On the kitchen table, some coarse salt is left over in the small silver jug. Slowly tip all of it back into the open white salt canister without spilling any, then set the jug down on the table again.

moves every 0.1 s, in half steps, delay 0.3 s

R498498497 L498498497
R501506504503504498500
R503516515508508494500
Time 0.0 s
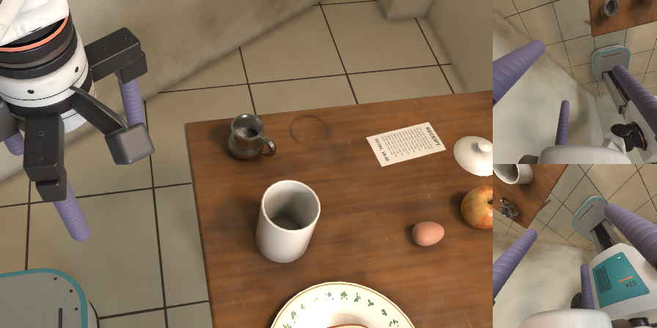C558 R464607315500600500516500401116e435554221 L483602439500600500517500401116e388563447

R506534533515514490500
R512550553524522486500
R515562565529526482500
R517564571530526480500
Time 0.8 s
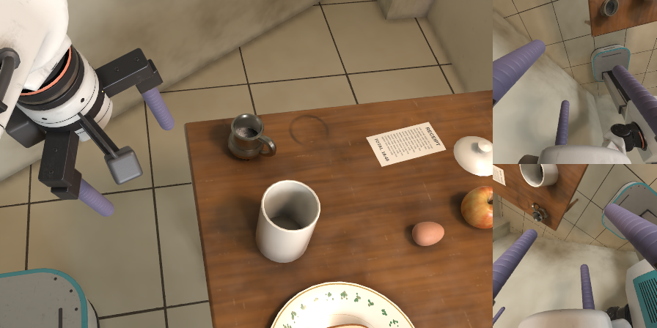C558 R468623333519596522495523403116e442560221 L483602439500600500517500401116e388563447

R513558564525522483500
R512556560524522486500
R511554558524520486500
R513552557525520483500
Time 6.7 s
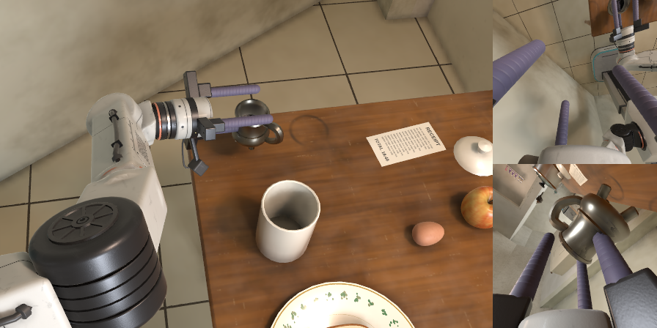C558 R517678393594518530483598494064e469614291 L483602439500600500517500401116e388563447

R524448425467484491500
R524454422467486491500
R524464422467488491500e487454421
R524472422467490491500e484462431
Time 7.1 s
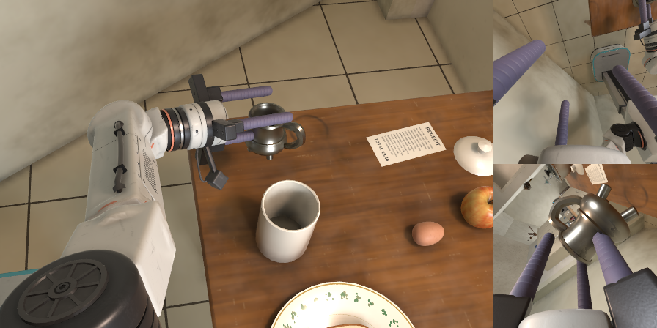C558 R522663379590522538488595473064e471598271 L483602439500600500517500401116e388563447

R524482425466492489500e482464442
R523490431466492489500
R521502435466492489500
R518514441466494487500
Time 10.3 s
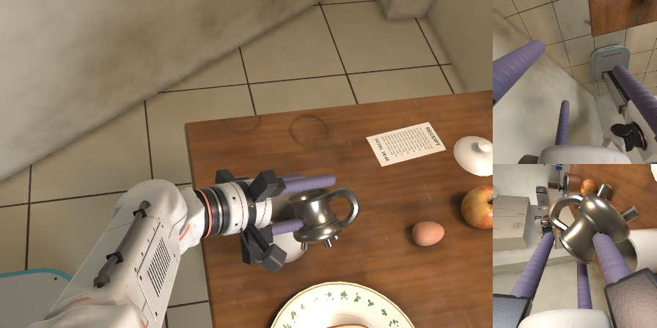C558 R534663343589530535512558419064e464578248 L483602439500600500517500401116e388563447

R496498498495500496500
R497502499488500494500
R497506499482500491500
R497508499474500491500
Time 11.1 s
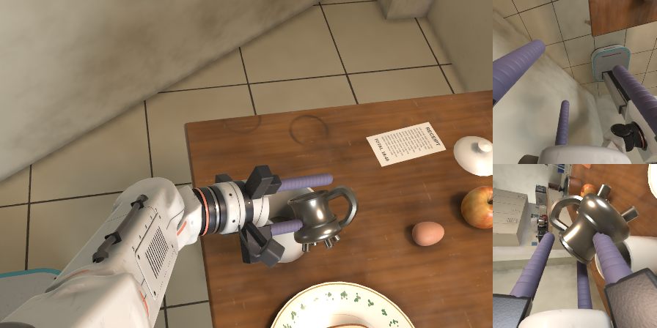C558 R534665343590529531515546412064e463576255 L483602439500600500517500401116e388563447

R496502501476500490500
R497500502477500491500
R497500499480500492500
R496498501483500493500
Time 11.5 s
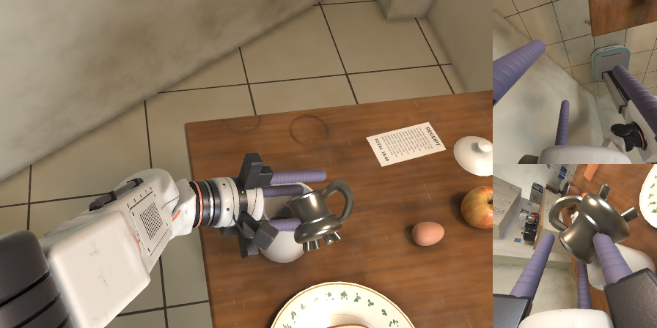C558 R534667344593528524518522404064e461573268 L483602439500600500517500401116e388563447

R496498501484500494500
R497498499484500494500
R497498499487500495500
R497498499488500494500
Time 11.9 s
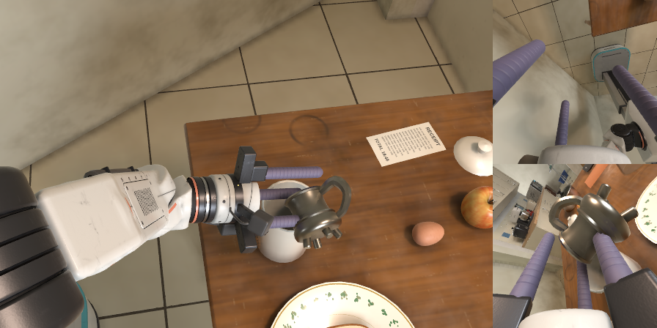C558 R533668345595526520519507402064e459571276 L483602439500600500517500401116e388563447

R497496499488500494500
R497496499489500495500
R497496499488500496500
R497496499487500495500
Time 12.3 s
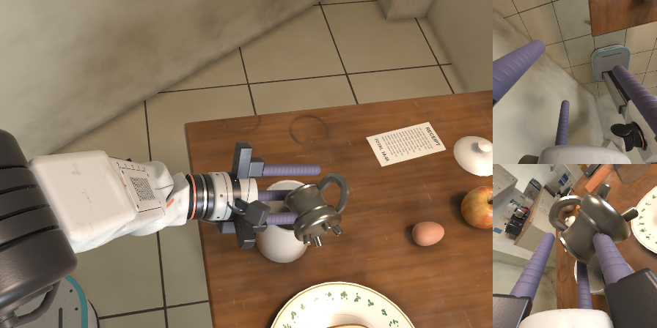C558 R533668345595524518519496402064e457570282 L483602439500600500517500401116e388563447

R497496499488500494500
R496498501489500495500
R497496499489502495500
R497496499488500496500
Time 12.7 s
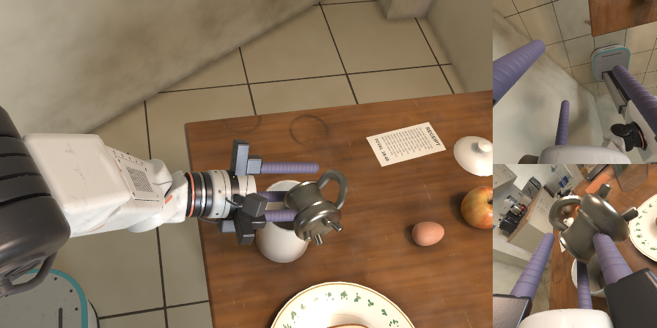C558 R533668345596522516519486403064e455570286 L483602439500600500517500401116e388563447

R497496499488500496500
R497496499488500494500
R496496501488500494500
R496496501488500496500
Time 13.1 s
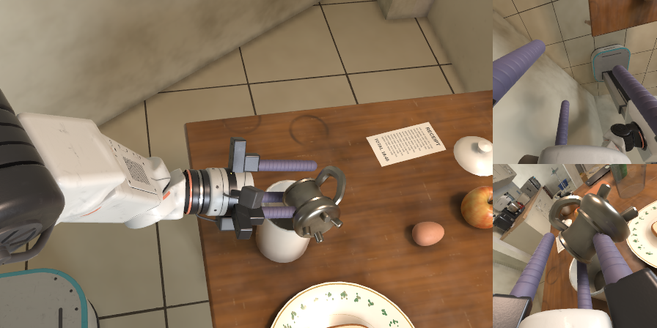C558 R533668346597521514518478404064e454570290 L483602439500600500517500401116e388563447

R497496499488500496500e503510508
R497496499488500494500e508514504
R497496499489500495500e508514504
R497496499489500495500e506512505
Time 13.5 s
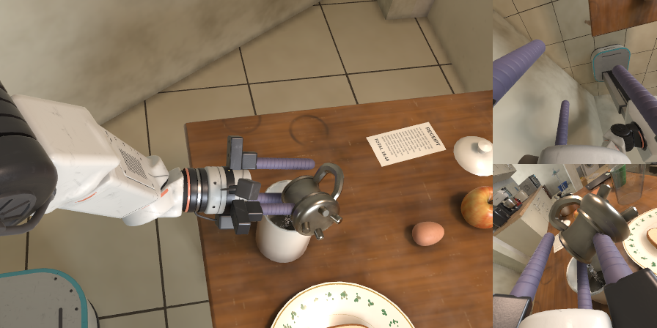C558 R533668347597519512518469406064e452570295 L483602439500600500517500401116e388563447

R497496499488500494500e506512505
R497498499488500494500e506514505
R498496501488500496500e505512504
R497496499488500496500e505512504
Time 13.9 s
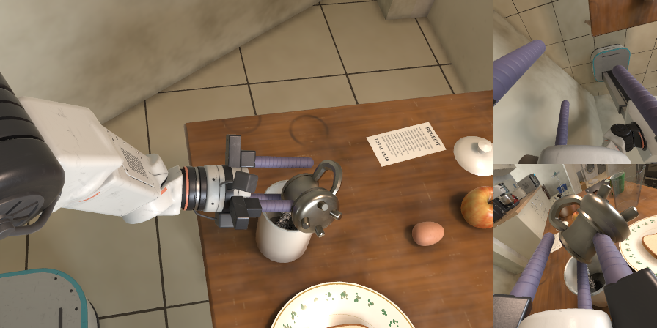C558 R533668347598516511516461409063e453571295 L483602439500600500517500401116e388563447

R496496498489500495500e507512503
R497498499489500495500e506514505
R497498499489500495500e506514505
R496498501488500494500e506514505
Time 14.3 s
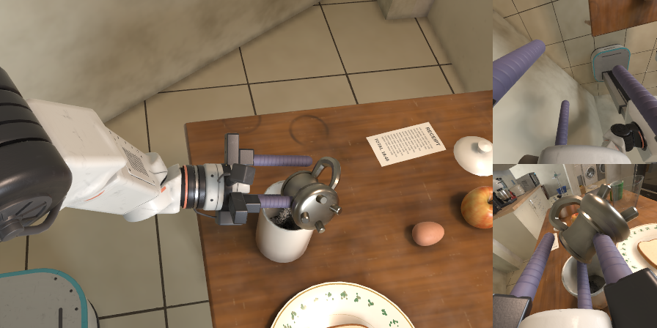C558 R532668348599514509515452413063e453573296 L483602439500600500517500401116e388563447

R497496502487500495500e506514505
R497496499487500495500
R497496499487500495500e503512508
R497498499487500495500e507516503
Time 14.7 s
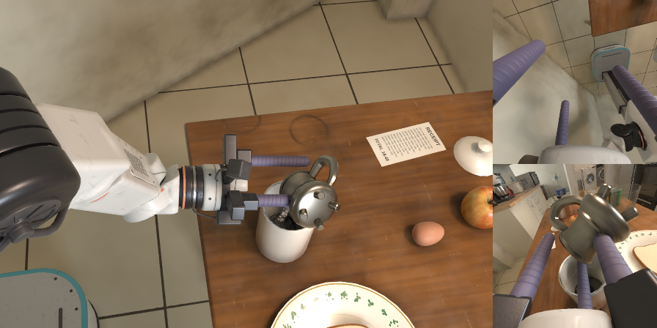C558 R532668348599511508513445418063e454575297 L483602439500600500517500401116e388563447

R497498499487500495500e505514507
R497496499485500493500e504514509
R497494499483500493500e504514509
R497496502483500493500e502514511
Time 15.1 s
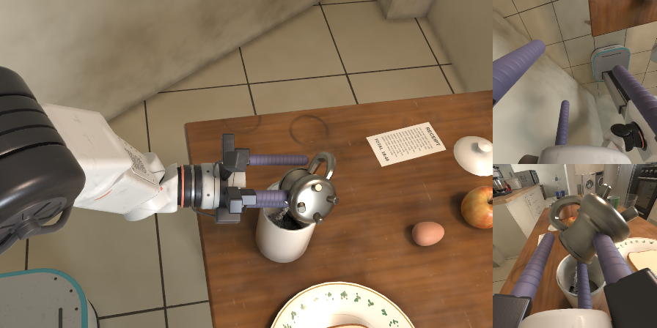C558 R532669349599509507511436424063e455577298 L483602439500600500517500401116e388563447

R497496502484500494500e505516507
R496496501484500494500e509518499
R497494499483500493500e513518494
R497492499483500493500e512518496
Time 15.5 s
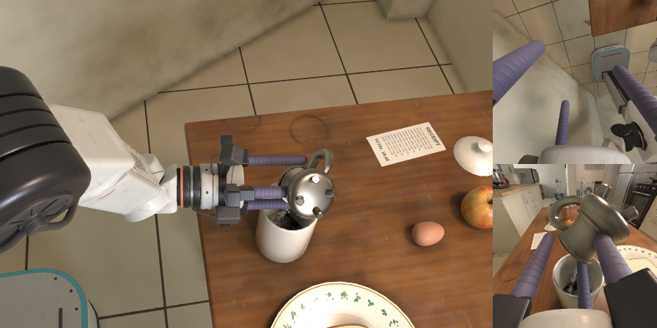C558 R532668349600505507508428431063e455579300 L483602439500600500517500401116e388563447

R497492499483500493500e511516498
R496492501483500493500e511516495
R498492501483500493500e510516493
R498490501483500493500e510514493
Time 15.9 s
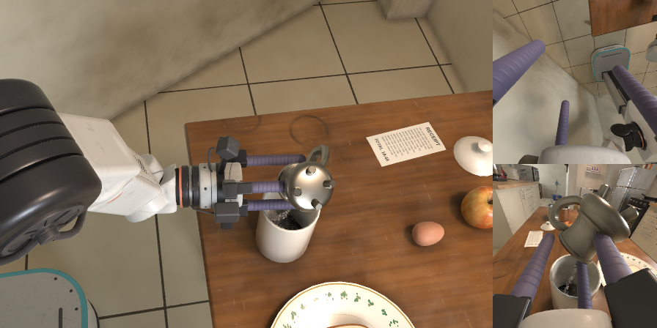C558 R531668350600501506504418442063e457581299 L483601439500600500517500401116e388563447

R497490499485500493500e506512498
R497490499485500493500e502508503
R497492499487500495500e502508503
R497494499491500497500e506508498
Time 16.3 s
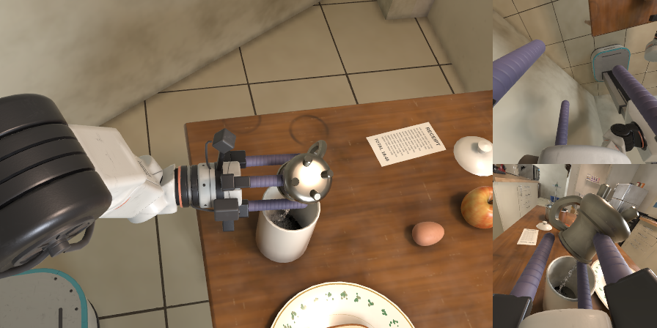C558 R531667351600496506500411454063e459584298 L483602439500600500517500401116e388563447

hold
hold
R498496497
hold
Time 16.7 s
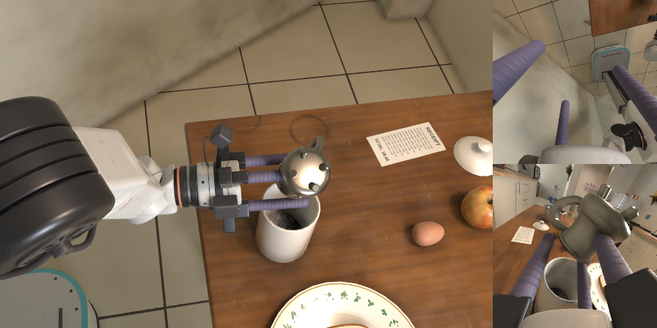C558 R531666351600493507496407463063e459585298 L483602439500600500517500401116e388563447

hold
hold
hold
hold
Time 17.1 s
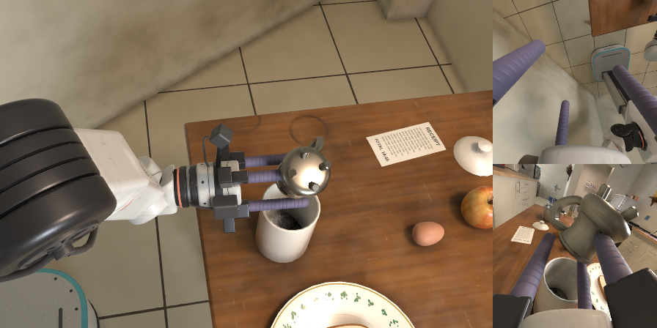C558 R531666351600493507496407463063e459585298 L483602439500600500517500401116e388563447

hold
hold
hold
hold
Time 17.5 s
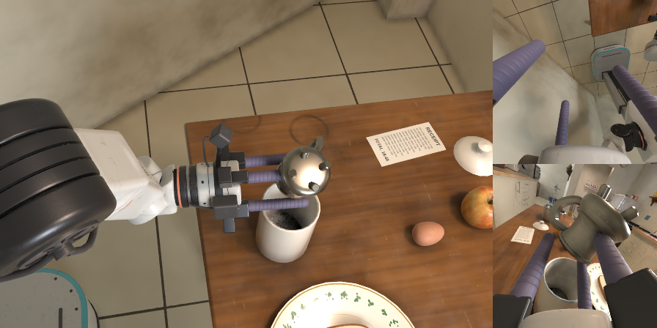C558 R531666351600493507496407463063e459585298 L483602439500600500517500401116e388563447

hold
hold
hold
hold
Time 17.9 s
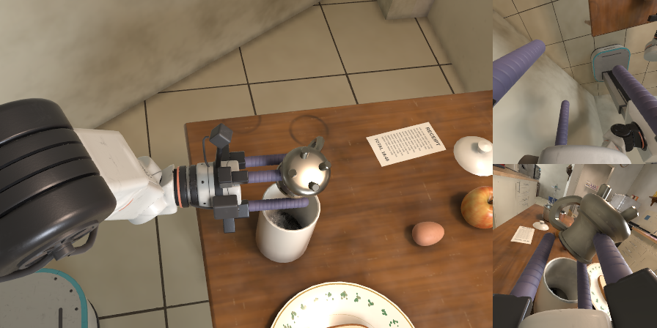C558 R531666351600493507496407463063e459585298 L483602439500600500517500401116e388563447

hold
hold
hold
hold
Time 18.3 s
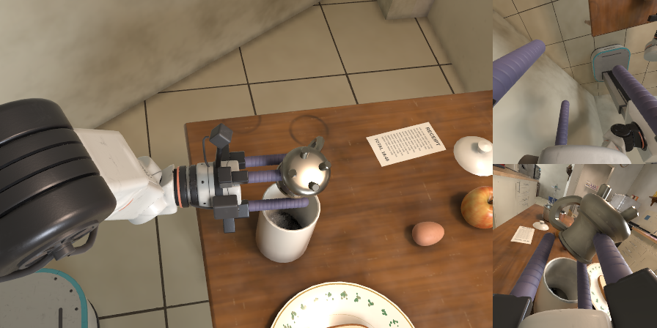C558 R531666351600493507496407463063e459585298 L483602439500600500517500401116e388563447

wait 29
R499494498508500502500
R499492498521500505500
R497492499535500512500
R497490502549500518500e531512432
R495488503558500521500
R496488505565498523500
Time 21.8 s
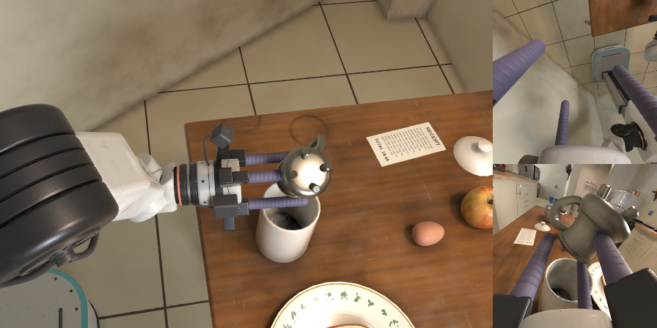C558 R531665351600495506498410456063e460584296 L483602439500600500517500401116e388563447

R496486508568498524500
R494488509566500522500e528540417
R494488512566502522500e525550427
R493486515566504522500e520552438
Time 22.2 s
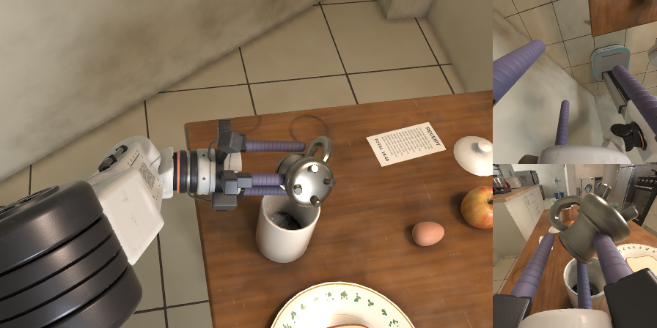C558 R531664352599509507511438422063e466587279 L483602439500600500517500401116e388563447

R490480524565504521500e516552453
R486478532565506521500e513556469
R483480539567510519500
R482486541567510517500
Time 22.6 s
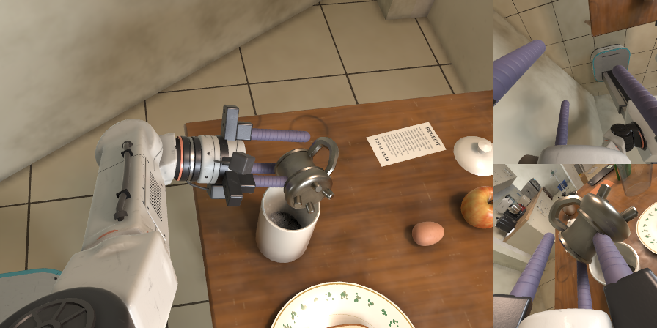C558 R530662355597523513516488402063e472596263 L483601439500600500517500401116e388563447

R482492544566512515500
R481496547568514514500e506570520
R479504558568514511500e505578535
R474514569567514509500e499580554
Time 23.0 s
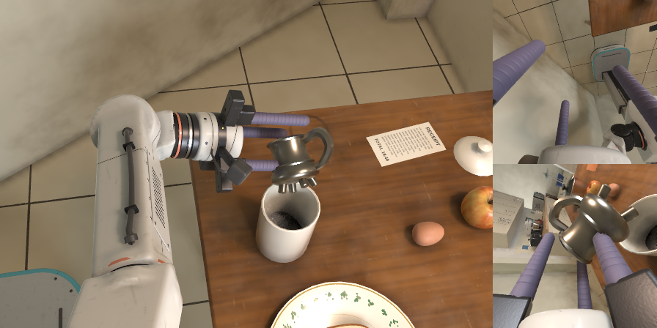C558 R527658363594529519508534406063e474608258 L483602439500600500517500401116e388563447

R472526575568516507500e492580566
R472540575568516507500e484588572
R472560573566514503500e474598571
R473580563559512501500e464602568
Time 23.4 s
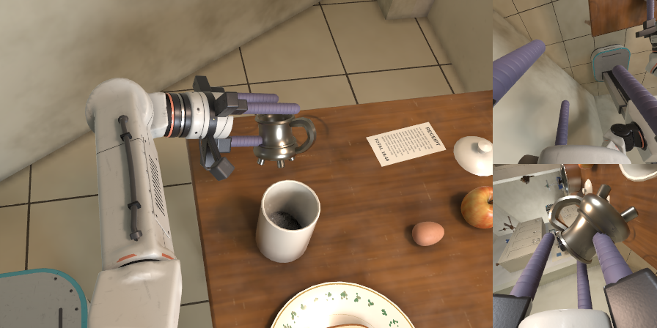C558 R522660377593528524491581442063e475623266 L483602439500600500517500401116e388563447

R480588545539508500500e464584554
R485590527e470560538
R492576513502500499500e475548524
R493558505
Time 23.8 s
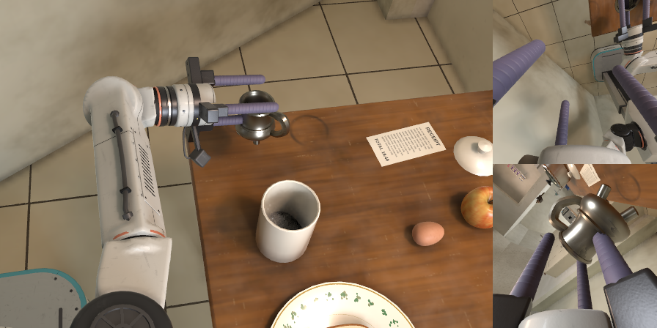C558 R517674393595519525483598489063e469644281 L483602440500600500517500401116e388563447

R496540498
R496528498
R499518498
R499510498
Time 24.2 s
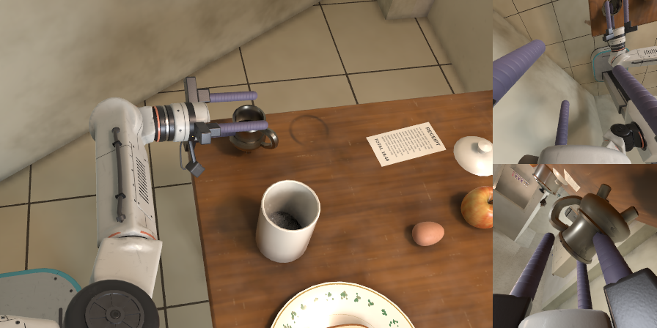C558 R516691398595517524483599496063e464655287 L483602439500600500517500401116e388563447

hold
hold
hold
R498496497500500500539
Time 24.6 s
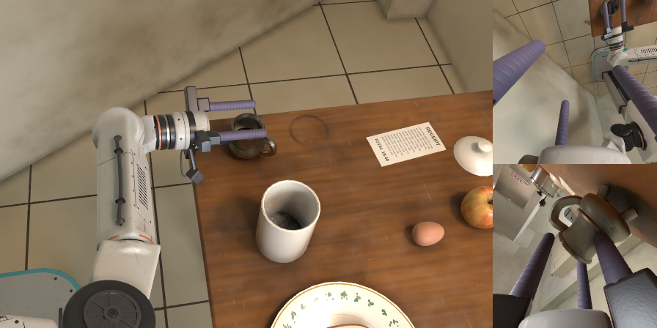C558 R516696398595517525483599496063e463657288 L483602439500600500517500401116e388563447

hold
hold
hold
hold
hold
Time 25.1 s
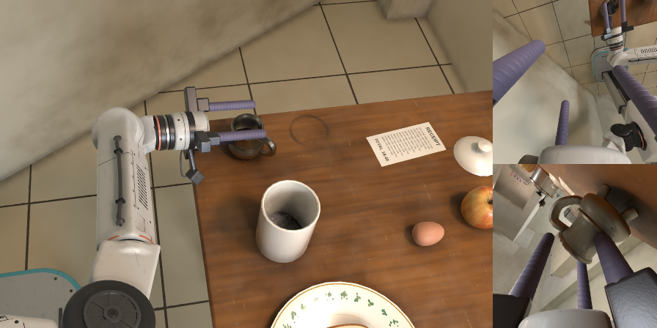C558 R515696398595517525483598496073e463657288 L483602439500600500517500401116e388563447

hold
R487496495
R472490490500500500509
R451476485
R433462481500500500514e508484494
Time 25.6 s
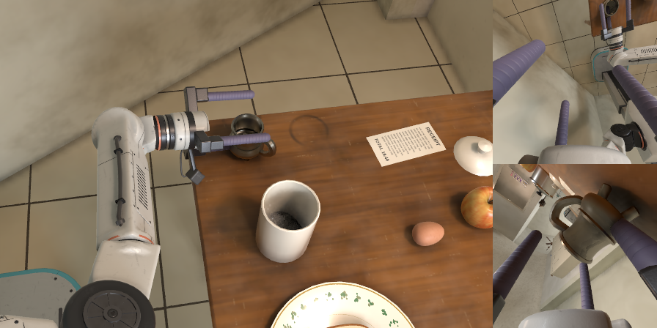C558 R515696398595517525483598496103e463657288 L483602439500600500517500401116e388563447

R428446480e511476498
R430432480e514462503
R437426483e513454508
R443426484
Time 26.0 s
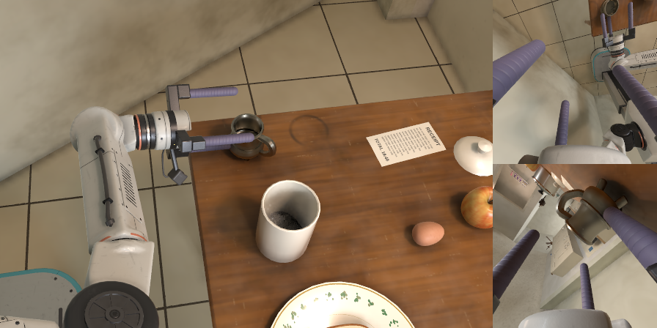C558 R505692395595518525483598495116e465654286 L483602439500600500517500401116e388563447

R458440488
R474458491
R487476495
hold
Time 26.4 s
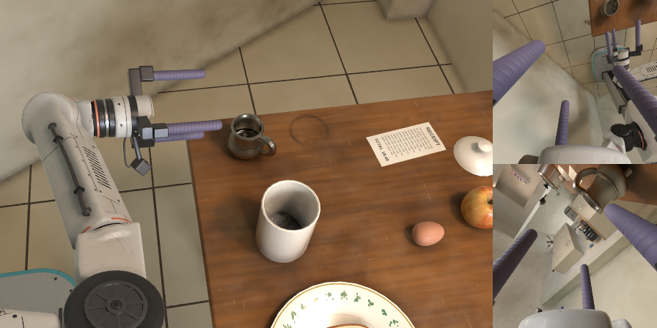C558 R491677391595518526483598495116e468644287 L483601439500600500517500401116e388563447

hold
hold
hold
hold
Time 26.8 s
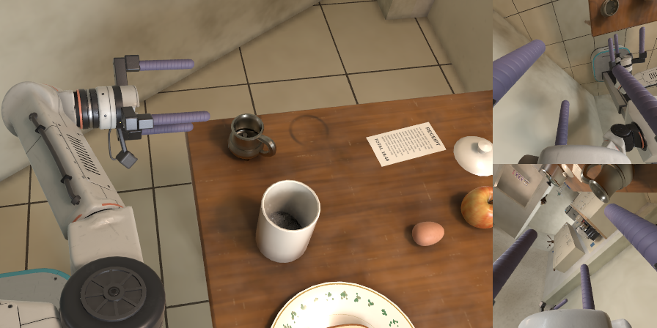C558 R488671391595518525483598495116e469639288 L483602439500600500517500401116e388563447

hold
hold
hold
hold
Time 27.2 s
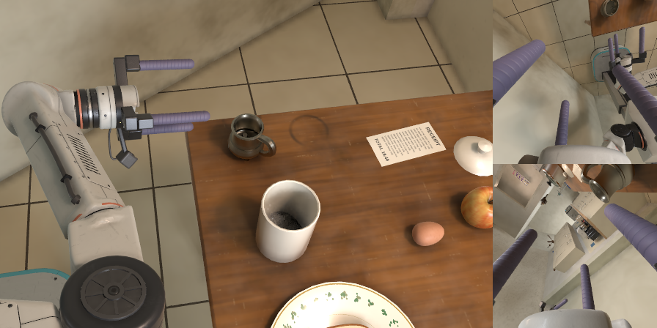C558 R488671391595517525483598495116e469639288 L483602439500600500517500401116e388563447

hold
hold
hold
hold
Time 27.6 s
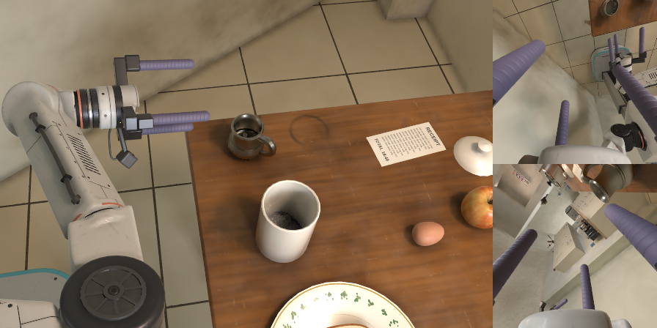C558 R488671391595517525483598495116e469639288 L483602439500600500517500401116e388563447

done
